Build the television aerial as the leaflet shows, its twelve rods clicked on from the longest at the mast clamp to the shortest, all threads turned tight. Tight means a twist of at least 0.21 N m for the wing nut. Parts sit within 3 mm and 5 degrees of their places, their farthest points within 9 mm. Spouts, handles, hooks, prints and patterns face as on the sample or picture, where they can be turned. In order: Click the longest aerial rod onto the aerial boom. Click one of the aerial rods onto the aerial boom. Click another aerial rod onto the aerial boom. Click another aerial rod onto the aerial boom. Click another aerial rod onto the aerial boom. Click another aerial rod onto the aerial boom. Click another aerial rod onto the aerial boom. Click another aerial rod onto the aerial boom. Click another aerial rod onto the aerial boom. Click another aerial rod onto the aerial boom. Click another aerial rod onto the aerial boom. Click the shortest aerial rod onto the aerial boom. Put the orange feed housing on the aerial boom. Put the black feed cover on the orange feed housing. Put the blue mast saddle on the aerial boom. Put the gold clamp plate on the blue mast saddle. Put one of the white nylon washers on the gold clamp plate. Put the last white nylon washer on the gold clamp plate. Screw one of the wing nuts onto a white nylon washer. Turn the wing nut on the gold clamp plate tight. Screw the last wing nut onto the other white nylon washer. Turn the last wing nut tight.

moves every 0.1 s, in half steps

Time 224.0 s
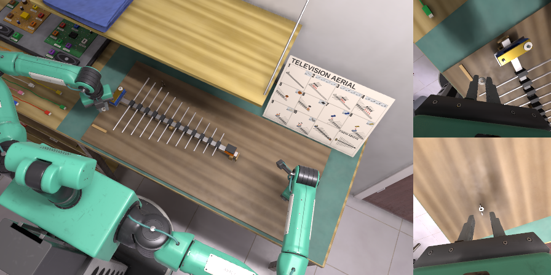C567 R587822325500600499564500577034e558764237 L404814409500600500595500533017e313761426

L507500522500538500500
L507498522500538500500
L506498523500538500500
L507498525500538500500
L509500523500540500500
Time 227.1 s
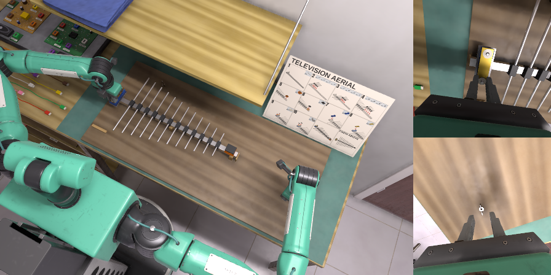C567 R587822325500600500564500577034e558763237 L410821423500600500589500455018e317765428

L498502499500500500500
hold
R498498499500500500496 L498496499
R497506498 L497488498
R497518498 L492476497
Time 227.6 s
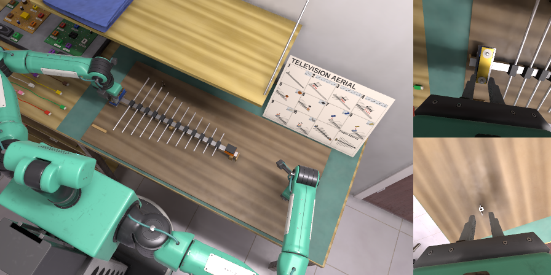C567 R587823325500600499564500577030e558763237 L410821423500600500589500455028e317764428

R497534498 L473466496500496500500
R497546498 L451460493500490500500
R497546498 L422468490500484500500
R497538498 L400478487500482500500
R497526498 L391490486500480500500
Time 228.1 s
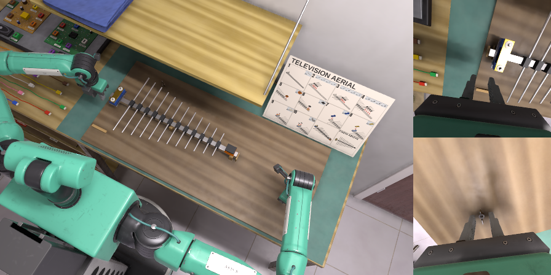C567 R587834325500600499564501577030e558764238 L395813421500600500593500464028e302762420

R497514498502500501470 L389496485500480500500
R498506499 L391500486500480500500
L394500485500480500500
L404500488500482500500
L420498489499486502500
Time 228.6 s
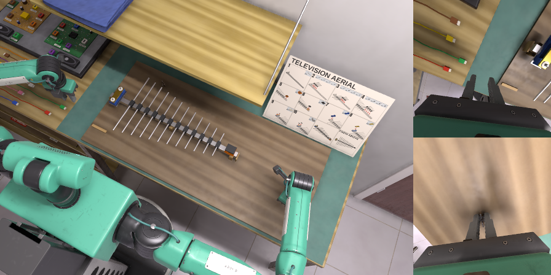C567 R587836325500600500564500577012e558764238 L367812418501600501598499481028e276762397

L445498492499490502500
L467500495500494500500
L484500499
hold
hold
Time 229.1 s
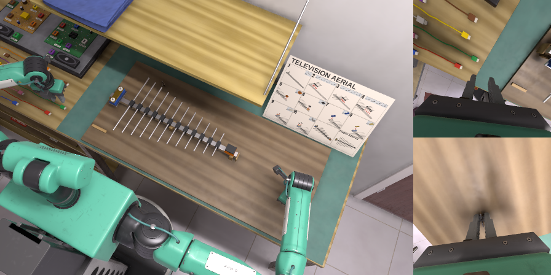C567 R587836325500600500564500577011e558764238 L359813417501600500599500486028e270762388

hold
hold
hold
L501498498
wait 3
R498490499
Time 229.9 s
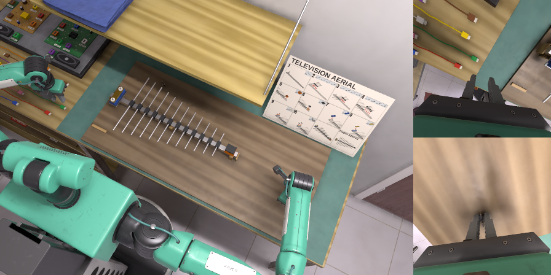C567 R587836325500600500564500577011e558764238 L359812417500600500599500486028e270762389

R498476499
R498448499
R496426499
R489410505500498500500
R475410515500492500500
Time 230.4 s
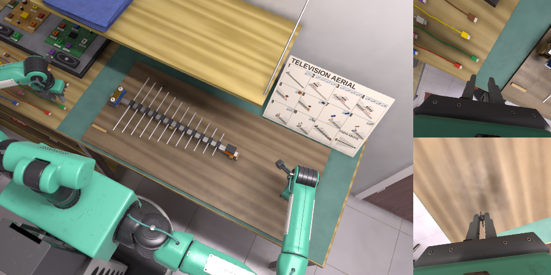C567 R585819326500600500563500578011e558763237 L359812416500600500599500486028e270762388

R447440534500484500500
R421476552498476499500
R408496560498472499500
R405500561500472500500
R406498559502472501500e519500557 Le502502501
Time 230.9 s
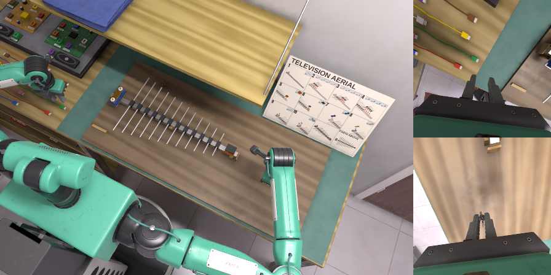C567 R564814340501600500544500590011e561764246 L359812417500600500599500486028e270762389

R406498559502472501500e521498565
R406496559502472501500e519500571
R406500559499472502500e518504580
R408498560500472500500e515502588
R406498559500472500500e512500593
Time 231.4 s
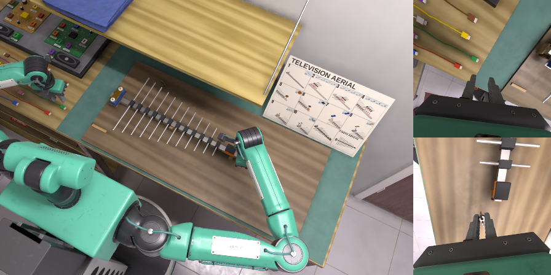C567 R539814357501600500519500598011e566764266 L359812417500600500599500486028e270763389

R406498559502472501500
R406500559502472501500
R408500560502472501500
R409498559500472500500
R409498559500472500500
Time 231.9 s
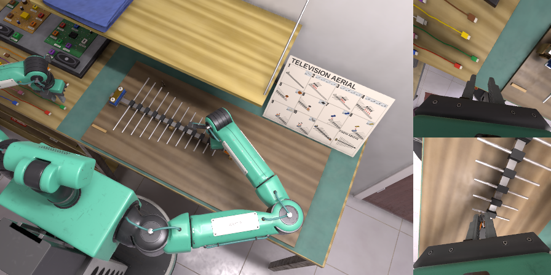C567 R514814373500600500493500600011e565765293 L359812417500600500599500486028e270763388

R406498559502472501500e477500608
R406498559502472501500e469496609 Le502496501
R406498559502472501500e461498609
R408500560500472500500e454502609
R409498559500472500500e448502605
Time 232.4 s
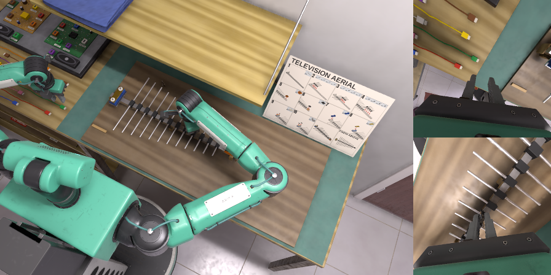C567 R489814389501600499467501594011e556765322 L359813417500600500599500486028e270763388

R407498558502470501500e445500598 Le501498503
R407498558502472501500e438500594
R409498559502472501500e433498590
R409498559502472501500
R409498559502472501500
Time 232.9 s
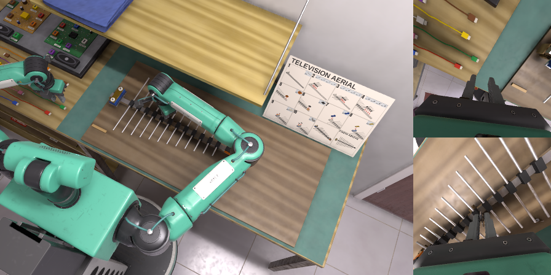C567 R464814406500600500444500583011e539764347 L359813417500600500599500486028e270764388

R409496559502472501500
R410498557502472501500
R410498557502472501500
R409498559502472501500
R409498559500472500500
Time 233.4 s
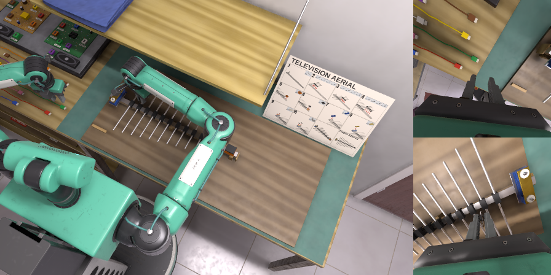C567 R440814422500600499424500565011e516764365 L359813417500600500599500486028e270763389

R415498553500474500500
R423498549502476501500
R435498542504478501500
R444498536503482499500
R456500528502486501500
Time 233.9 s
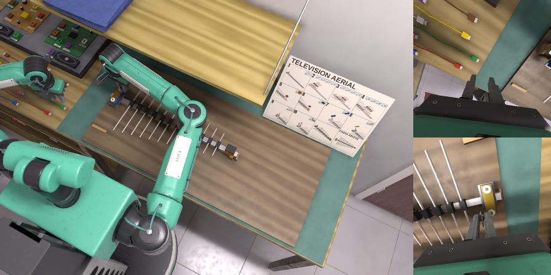C567 R421814434500600500413500549011e494763375 L359813417500600500599500486028e270763389

R466502521502490501500
R479504513502494501500
R491506506
hold
R502500497500500500500
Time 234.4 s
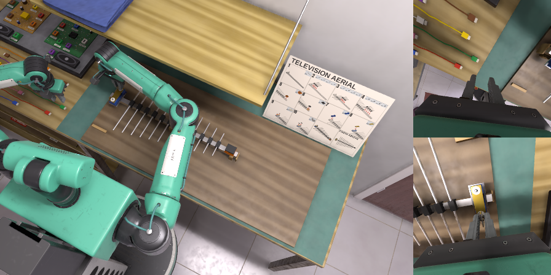C567 R417815437500600500411500545011e487764376 L359813417500600500599500486028e270763389

hold
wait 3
R502498497
R503498495
hold
hold
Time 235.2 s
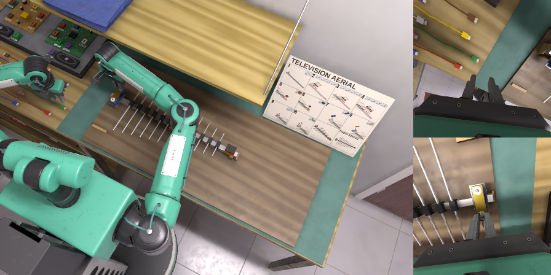C567 R417815437500600500411500545011e488764376 L359813417500600500599500486028e270763389

hold
R503502499
R503508502
R503512499
R501510498
R502506497
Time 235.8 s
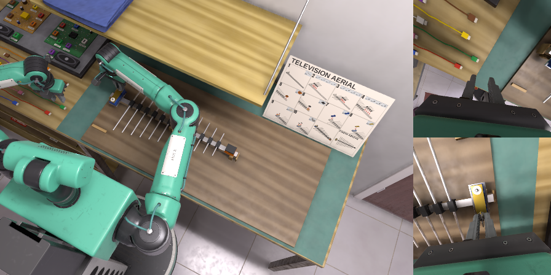C567 R418818437500600500411500545012e488765376 L359813417500600500599500486028e270763389

hold
hold
R501500498500542500500
R501500498500586500500
R499500497500604500500
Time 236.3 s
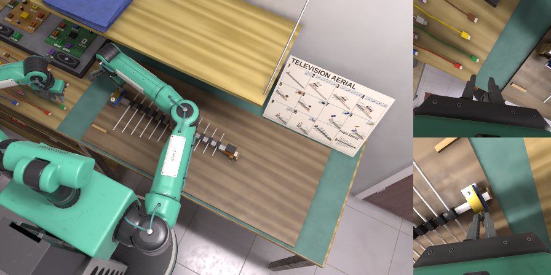C567 R418818438500600500435500576011e488765376 L359813417500600500599500486028e270763389

R499500497501606498500
R499500497501606498500
R501500498501606498500
R501500498500606500500
R501500498500606500500
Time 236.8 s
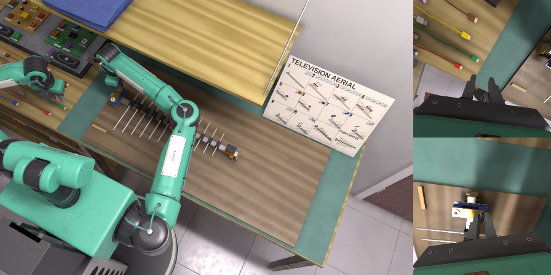C567 R418818437500600500526500597011e488765376 L359813417500600500599500486028e270763389

R501500498501606498500
R499500497501606498500e494508501
R499500497501604498500 Le501494503
R501500498500604500500e493508503
R501500498500606500500
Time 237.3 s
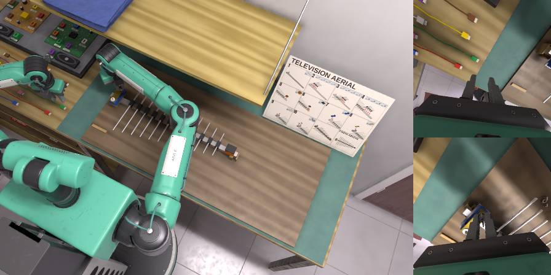C567 R418818437500600500594501534011e488766376 L359813417500600500599500486028e270763389

R501500498501606498500
R501500498501606498500
R501500498501606498500
R501498498501606498500
R501498498501606498500
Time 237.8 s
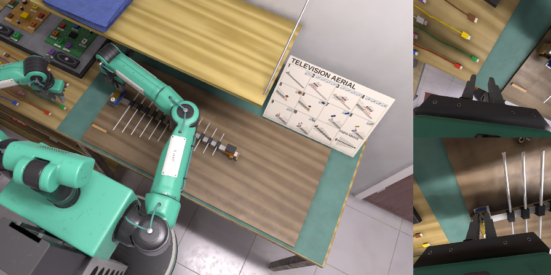C567 R418818437500600500581500441011e488767376 L359813417500600500599500486028e270763389

R501498498501606498500e496514499
R501498498500606500500
R501498498500604500500
R501498498498606499500
R501498498501606498500
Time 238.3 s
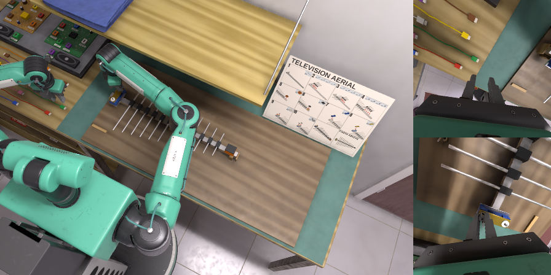C567 R418818438500600500497500400011e487769376 L359813417500600500599500486028e270763389

R502498497501598498500
R502498497500562500500
R502498497500524500500
hold
hold
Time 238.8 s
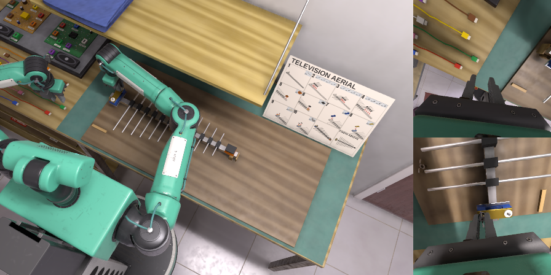C567 R418818437500600500461500408011e488769376 L359813417500600500599500486028e270763389

R501498498500500500528
hold
hold
hold
R501498496500496500500
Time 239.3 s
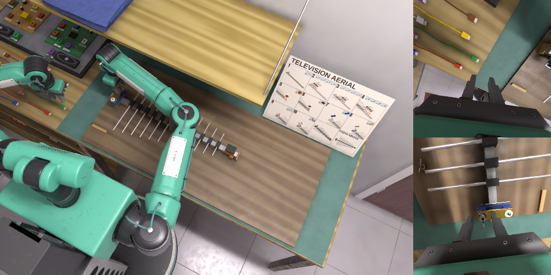C567 R418818438500600500461500408039e488769376 L359813417500600500599500486028e270763389

R501496496500484500500
R502496497500466500500
R501496498500434500500
R499498497500406500500
R499498497500394500500
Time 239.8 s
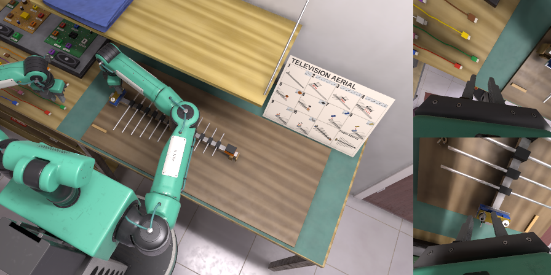C567 R418818437500600500515500401039e487768376 L359813417500600500599500486028e270763389

R501498498500392500500
R501496498501392503500
R501498496501390503500
R502498497500390500500
R502498497500390500500
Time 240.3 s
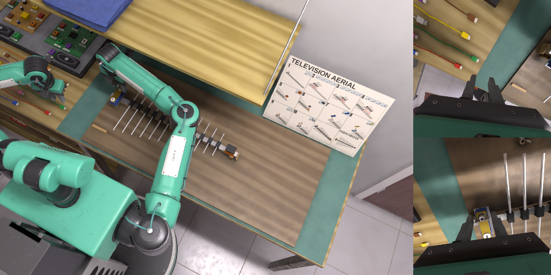C567 R418818438500600500592500460039e488767376 L359813417500600500599500486028e270763389

R499498497500392500500
R499498497502392501500
R501498498501392503500
R502498497499390502500
R502498497500390500500
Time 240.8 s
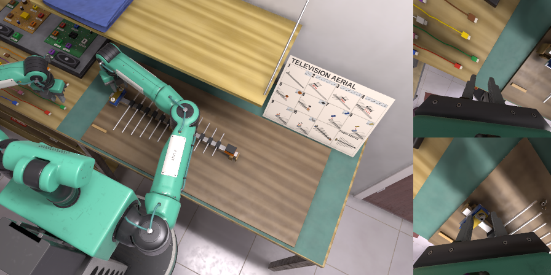C567 R418818437500600500583500556039e488766376 L359813417500600500599500486028e270763389

R499496497502390501500
R499498497499392502500
R502498497499392502500
R501498498500390500500
R501498498502390501500
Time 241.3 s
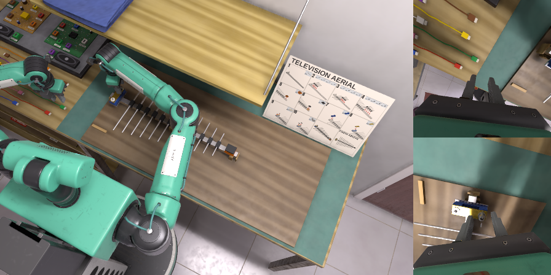C567 R418818438500600500498500600039e488765376 L359813417500600500599500486028e270763389

R499498497502390501500
R502498497500392500500
R502498497500392500500
R501498498499390502500
R501496498499390502500
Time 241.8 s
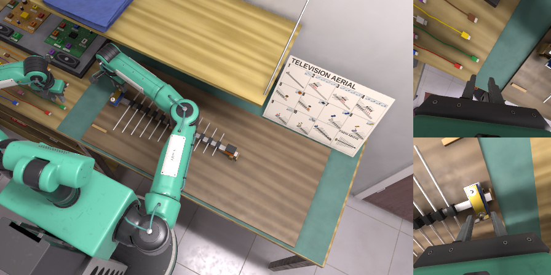C567 R418818438500600500414500552039e488764376 L359813417500600500599500486028e270763389

R499496497500390500500
R501498496502392501500
R501498496500390500500
R501498498500390500500
R499498497499398502500
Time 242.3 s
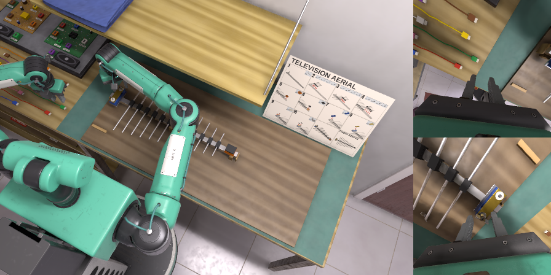C567 R418818438500600500410500456039e488763376 L359813417500600500599500486028e270763389

R501498498499436502500
R502498497500476500500
hold
R499498497500500500460
hold
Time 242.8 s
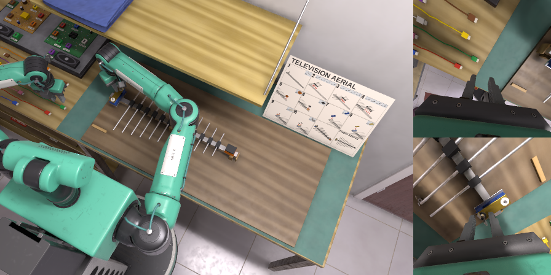C567 R418818438500600499421500439018e488763376 L359813417500600500599500486028e270763389

hold
hold
R502498497502504501500
R502498497502516501500
R502500497500534500500e493510503
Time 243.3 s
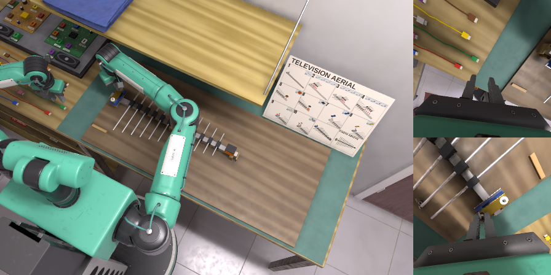C567 R418818437500600500416500446011e488763376 L359813417500600500599500486028e270763389

R501500498500566500500
R501500498501594498500
R501500498501606498500
R501500498500610500500
R501500498500610500500
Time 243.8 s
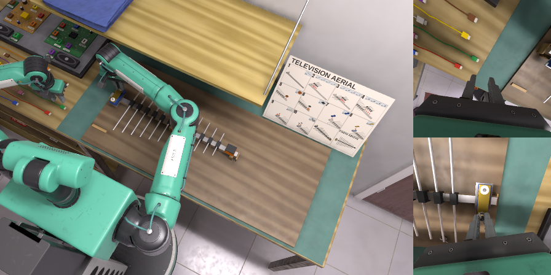C567 R418818438500600500405500530011e488764376 L359813417500600500599500486028e270763389

R502498497501610498500
R501498496501610498500
R501498498501610498500
R501498498500608500500
R501498498500608500500e493508503
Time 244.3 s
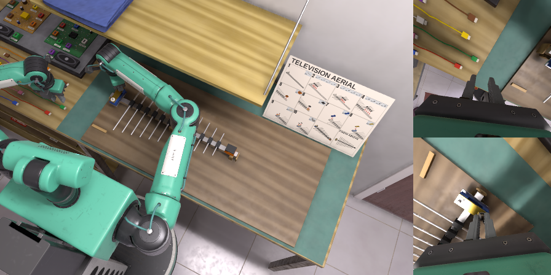C567 R418818437500600500474500597011e488764376 L359813417500600500599500486028e270763389

R501498498499610497500 Le501498503
R499498497501610498500e494506501
R499498497501610498500 Le501496503
R501498498500610500500
R501498498500608500500
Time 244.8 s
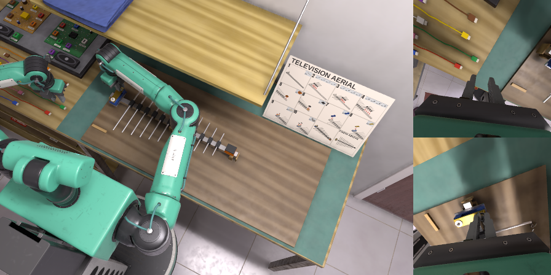C567 R418818437500600500568500573011e488765376 L359812417500600500599500486028e270763389

R501498498501608498500e494508501
R501498498501610498500
R501498498501610498500
R501498498501610498500
R501498498501610498500
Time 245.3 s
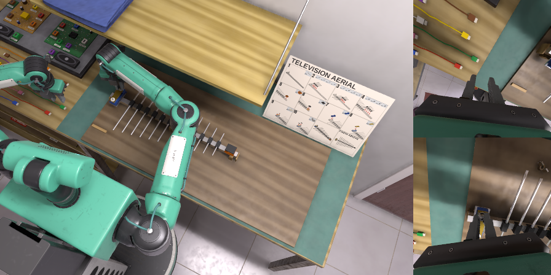C567 R418818437500600500598500482011e488766376 L359813417500600500599500486028e270763389

R501498498501610498500
R501498498499610497500
R501498498498608499500
R501498498501608498500e496512499
R501498498501610498500
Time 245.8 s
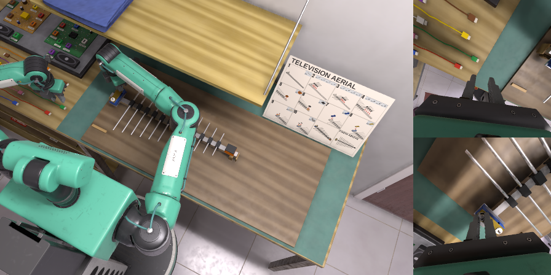C567 R418818437500600500538500408011e488768376 L359812417500600500599500486028e270763389

R501498498501610498500
R501498498498610499500
R501498498498602499500
R502498497500564500500
R502498497501524498500
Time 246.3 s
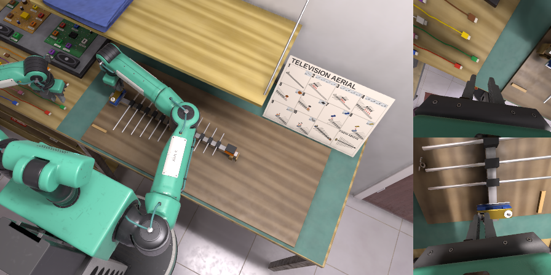C567 R418818437500600500462500408011e488769376 L359813417500600500599500486028e270763389

hold
hold
R501498498500500500529
hold
hold
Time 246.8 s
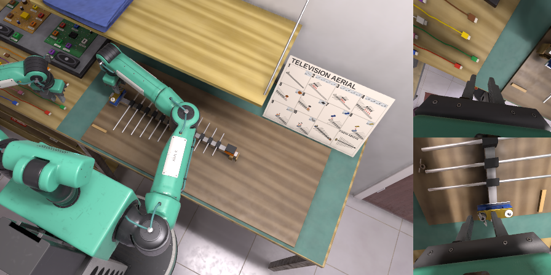C567 R418818438500600500461500408040e488769376 L359813417500600500599500486028e270763389

hold
R501496496500492500500
R501498496500454500500
R501498496500414500500
R499498497500394500500
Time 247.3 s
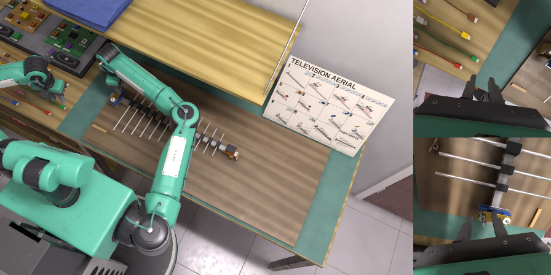C567 R418818437500600500502500400040e487768376 L359813417500600500599500486028e270763389

R501498498502388501500
R501498498502388501500
R502498497500388500500
R499496497500388500500
R501496498499388502500
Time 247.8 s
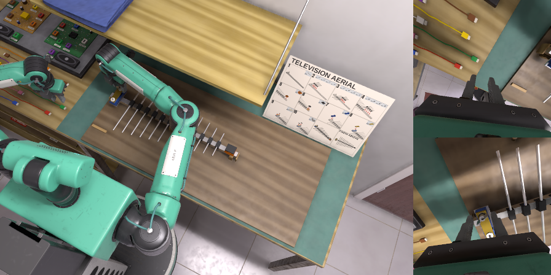C567 R418818437500600500587500450040e487767376 L359813417500600500599500486028e270763389

R501498498499388502500
R502498497502388501500
R501498496502388501500
R502498497500388500500
R499498497499388502500
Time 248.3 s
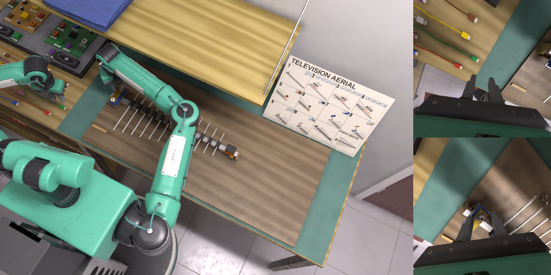C567 R418818437500600500587500549040e488765376 L359813417500600500599500486028e270763389

R499498497499388502500
R501498498502388501500
R501498498502388501500
R502498497500388500500
R501498496499388502500e493504503
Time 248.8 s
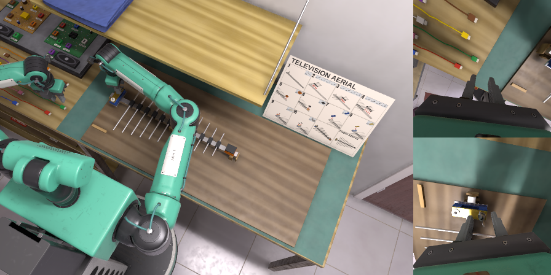C567 R418818437500600500503500600040e488764376 L359813417500600500599500486028e270763389

R499498497499388502500
R501498498500388500500
R502496497500388500500
R502498497500388500500
R501498498501388503500
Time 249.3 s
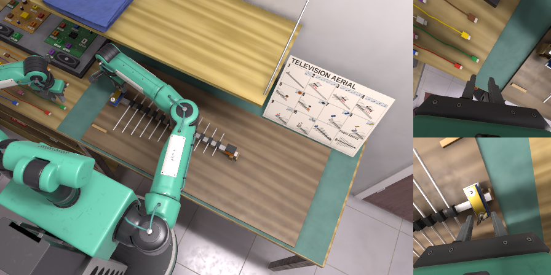C567 R418818437500600500416500554040e488764376 L359813417500600500599500486028e270763389

R501498498501388503500
R502498497500388500500
R501498496500388500500
R499498497500388500500
R499498497500396500500
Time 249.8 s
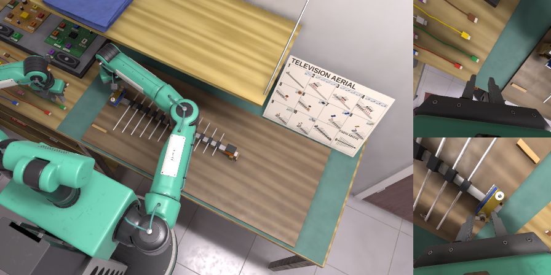C567 R418818437500600500410500456040e488764376 L359813417500600500599500486028e270763389

R501498498500434500500
hold
R499498497502496501500
R499496497502500501460
hold
